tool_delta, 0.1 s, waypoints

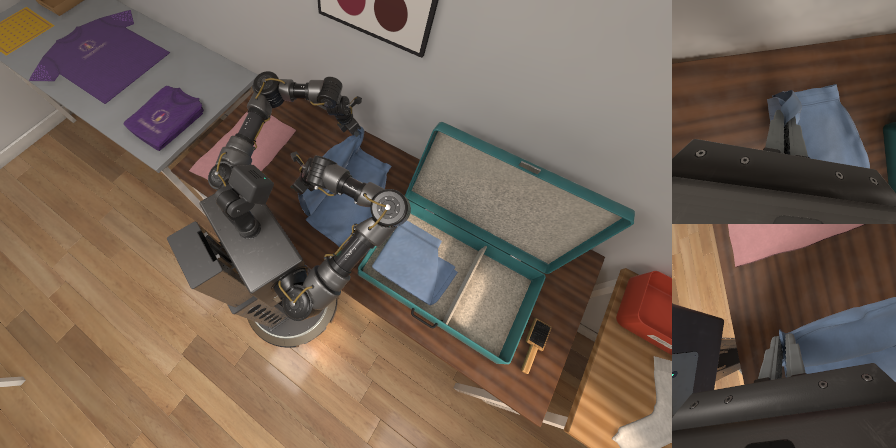R -170 1018 605, -40 87 29, 59 0 80, 7. L 58 1098 915, 36 92 13, 52 -8 -85, 4. Base. Camera 1261, -3 92 40, 100 3 0

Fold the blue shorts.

R511499506502500496498 L491474494502500495502 B498500484
